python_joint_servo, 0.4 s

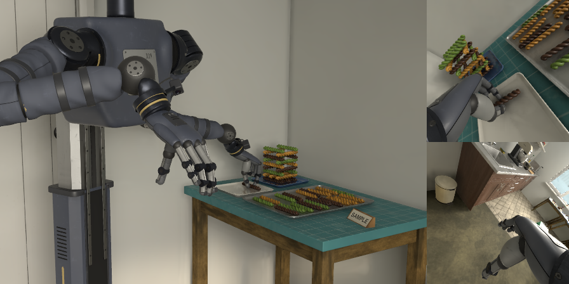R joints 37 69 -36 125 -129 76 -133, 490 -307 283, 0 0 -100, 100 0 0, 96, tips 15 -12 123, 21 106 124, 4 106 125, -13 107 122, -28 104 102. L joints -49 19 61 85 47 -39 8, 26 708 22, 0 0 -100, -39 -92 0, 5, tips 15 -33 124, 16 -61 126, 7 -45 63, -10 -42 56, -22 -41 51. Torso joints 790. Base. Camera 1151 -1181 541, -56 81 -16, 82 57 0
right.servo_j([0.652, 1.202, -0.625, 2.181, -2.244, 1.332, -2.326])
right.gripper.move(0.096)
right.move_thumb(0.015, -0.012, 0.123)
right.move_index(0.021, 0.106, 0.124)
right.move_middle(0.004, 0.106, 0.125)
right.move_ring(-0.013, 0.107, 0.122)
right.move_little(-0.028, 0.104, 0.102)
left.servo_j([-0.860, 0.330, 1.063, 1.475, 0.820, -0.686, 0.140])
left.gripper.move(0.005)
left.move_thumb(0.015, -0.033, 0.124)
left.move_index(0.016, -0.061, 0.126)
left.move_middle(0.007, -0.045, 0.063)
left.move_ring(-0.010, -0.042, 0.056)
left.move_little(-0.022, -0.041, 0.051)
torso.move(0.790)
base.move(0.000, 0.000, 0.000)

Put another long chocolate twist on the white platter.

right.servo_j([0.652, 1.201, -0.625, 2.180, -2.243, 1.332, -2.327])
left.servo_j([-0.879, 0.326, 1.094, 1.580, 0.777, -0.768, 0.214])
left.gripper.move(0.011)
left.move_thumb(0.015, -0.029, 0.124)
left.move_index(0.015, -0.065, 0.125)
left.move_middle(0.007, -0.043, 0.067)
left.move_ring(-0.010, -0.042, 0.059)
left.move_little(-0.022, -0.040, 0.054)
base.move(0.000, 0.000, -0.001)
